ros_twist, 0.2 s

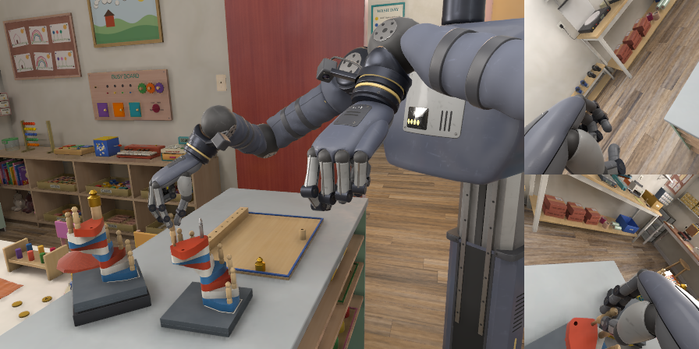R 538 -290 237, 9 3 -100, 97 -22 8, 1, tips 15 38 124, 24 53 126, 6 55 125, -10 43 56, -22 42 51. L 451 115 354, 0 0 -100, -98 -18 0, 9, tips 18 -30 106, 18 -64 107, 7 -44 74, -10 -40 66, -22 -39 59. Base. Camera 782 494 541, -49 -83 -26, -85 52 -5

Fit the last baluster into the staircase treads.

right_twist: {linear: {x: 0.000, y: 0.001, z: 0.008}, angular: {x: 0.00, y: 0.00, z: 0.00}}
right_gripper: {position: 0.000}
right_thumb: {thumb_x: -0.007, thumb_y: -0.028, thumb_z: 0.009}
right_index: {index_x: 0.002, index_y: 0.011, index_z: 0.004}
right_middle: {middle_x: 0.000, middle_y: 0.013, middle_z: 0.003}
right_ring: {ring_x: 0.000, ring_y: 0.000, ring_z: 0.000}
right_little: {little_x: 0.000, little_y: 0.000, little_z: 0.000}
left_twist: {linear: {x: 0.000, y: 0.000, z: 0.000}, angular: {x: 0.00, y: 0.00, z: 0.00}}
left_gripper: {position: 0.009}
left_thumb: {thumb_x: 0.000, thumb_y: 0.000, thumb_z: 0.000}
left_index: {index_x: 0.000, index_y: 0.000, index_z: 0.000}
left_middle: {middle_x: 0.000, middle_y: 0.000, middle_z: 0.000}
left_ring: {ring_x: 0.000, ring_y: 0.000, ring_z: 0.000}
left_little: {little_x: 0.000, little_y: 0.000, little_z: 0.000}
cmd_vel: {linear: {x: 0.000, y: 0.000}, angular: {z: 0.00}}
